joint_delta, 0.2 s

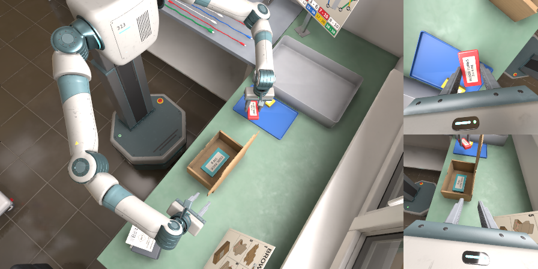R joints 71 37 -67 51 114 -85 -85, 742 -268 1031, -6 68 -73, 100 7 -1, 45. L joints 59 42 -71 97 67 -90 3, 608 265 904, 0 0 -100, -73 -68 0, 55. Torso joints 827. Base. Camera 851 -450 2123, -25 32 -91, 74 67 4

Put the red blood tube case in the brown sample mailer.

L525483476497512501301498 B500500500
